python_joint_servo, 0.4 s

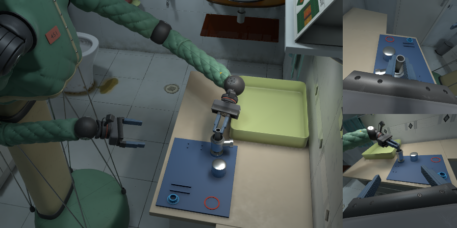R joints -37 -3 -7 141 -158 36 -30, 456 -114 966, 90 32 -31, 34 -94 0, 110. L joints 41 31 -56 85 -69 63 -77, 750 0 921, -20 -88 -43, -98 22 0, 20. Torso joints 849. Camera 821 -1106 2050, -17 71 -69, 98 20 -3
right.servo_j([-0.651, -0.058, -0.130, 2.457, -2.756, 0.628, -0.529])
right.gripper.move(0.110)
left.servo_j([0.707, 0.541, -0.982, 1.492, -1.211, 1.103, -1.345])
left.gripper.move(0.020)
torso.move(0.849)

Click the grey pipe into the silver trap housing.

right.servo_j([-0.650, -0.059, -0.129, 2.457, -2.756, 0.629, -0.528])
left.servo_j([0.691, 0.527, -0.984, 1.453, -1.210, 1.105, -1.385])
left.gripper.move(0.000)
